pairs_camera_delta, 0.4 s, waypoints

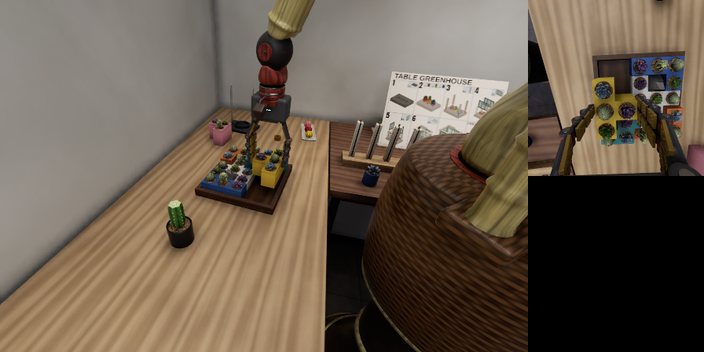R 11 -52 700, -5 82 57, -95 -22 24, 82. Base. Camera 464, 4 -82 -57

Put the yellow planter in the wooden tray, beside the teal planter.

position x=-1 y=+27 z=+19 grip=-12 | base forward=+0 left=+0 turn_left=+0.0
